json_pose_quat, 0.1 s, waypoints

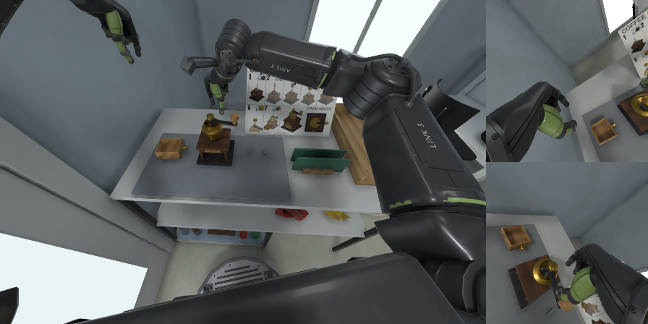R 589 -13 254, 0 0 -100, 93 37 1, 31, tips 14 15 124, 15 78 125, 6 44 74, -10 40 66, -21 39 60. L 652 193 396, -1 0 -100, -98 18 1, 19, tips 15 -23 124, 15 -71 125, 6 -44 74, -10 -40 66, -21 -39 60. Base. Camera 99 -12 559, 61 -11 -78, -18 -98 0
{"right": {"position": [0.589, -0.013, 0.254], "rotation": [0.001, 0.562, 0.827, 0.002], "gripper": 0.031, "thumb": [0.014, 0.015, 0.124], "index": [0.015, 0.078, 0.125], "middle": [0.006, 0.044, 0.074], "ring": [-0.010, 0.040, 0.066], "little": [-0.021, 0.039, 0.060]}, "left": {"position": [0.652, 0.193, 0.396], "rotation": [0.003, 0.642, -0.767, -0.002], "gripper": 0.019, "thumb": [0.015, -0.023, 0.124], "index": [0.015, -0.071, 0.125], "middle": [0.006, -0.044, 0.074], "ring": [-0.010, -0.040, 0.066], "little": [-0.021, -0.039, 0.060]}, "base": [0.000, 0.000, 0.000]}

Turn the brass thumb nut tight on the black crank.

{"right": {"position": [0.573, -0.050, 0.240], "rotation": [0.001, 0.615, 0.788, 0.002], "middle": [0.006, 0.044, 0.072], "ring": [-0.010, 0.041, 0.065]}, "left": {"position": [0.652, 0.193, 0.395], "rotation": [0.006, 0.641, -0.768, 0.003], "thumb": [0.015, -0.024, 0.124], "middle": [0.006, -0.043, 0.074]}}
